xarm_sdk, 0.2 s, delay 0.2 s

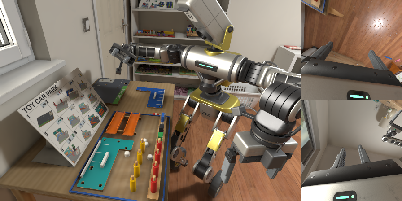R 490 -174 408, 71 67 21, -49 69 -54, 38. L 531 347 241, 0 0 -100, -75 66 0, 110. Base. Camera 901 355 613, -64 -57 -51, -67 74 2
right.set_servo_cartesian([490.4, -174.1, 408.2, -68.4, 54.8, -28.8])
right.set_gripper_position(294)
left.set_servo_cartesian([531.3, 347.3, 240.7, -179.8, -0.1, -131.0])
left.set_gripper_position(850)
base.move(0.0, 0.0, 0.0)

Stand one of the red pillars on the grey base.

right.set_servo_cartesian([398.8, -81.0, 440.3, -79.9, 12.2, -9.8])
left.set_servo_cartesian([531.2, 347.4, 240.5, -179.8, -0.1, -131.0])
